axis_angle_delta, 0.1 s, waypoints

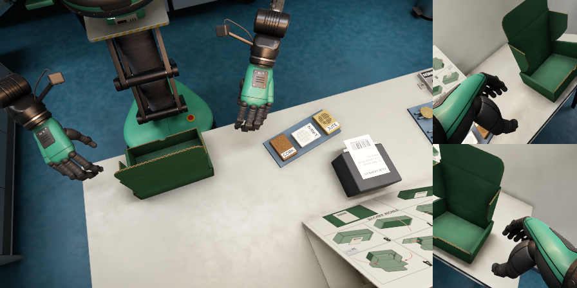R 532 -149 976, 8 34 -94, 99 9 11, 63, tips 15 8 124, 21 86 125, 4 85 126, -13 86 121, -28 88 109. L 535 240 994, 1 -22 -98, -94 34 -8, 63, tips 15 -8 124, 21 -86 126, 4 -86 125, -13 -86 122, -28 -89 109. Base. Camera 844 94 1565, -39 10 -92, 29 96 -2

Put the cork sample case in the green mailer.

right position: 2.1 -2.1 -0.2; rotation: 0.48 -0.14 -0.87 8.6; gripper: 6.3; thumb: 0.0 0.0 0.1; index: 0.0 0.0 0.0; middle: 0.0 0.0 0.0; ring: 0.0 0.0 0.0; little: 0.0 0.0 0.0
left position: 0.0 1.5 0.2; rotation: 0.77 -0.01 -0.63 5.3; gripper: 6.3; thumb: 0.0 0.0 0.0; index: 0.0 0.0 0.0; middle: 0.0 0.0 0.0; ring: 0.0 0.0 0.0; little: 0.0 0.0 0.0
base: 0.0 -0.1 0.0
